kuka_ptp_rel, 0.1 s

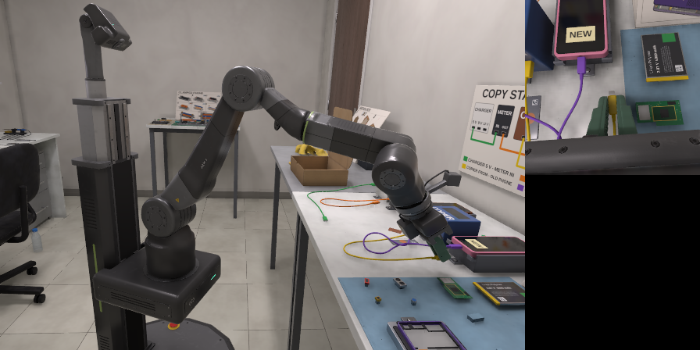R joints 3 41 59 21 49 -37, 762 -38 48, 53 24 -81, 41 -91 0, 11. Torso joints 277. Base. Camera 596 -755 382, -31 91 -27, 94 33 4

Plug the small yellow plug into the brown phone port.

PTP_REL {A1 -0.19, A2 -0.90, A3 -1.49, A4 -0.72, A5 2.19, A6 1.23}
GRIP(0.5)
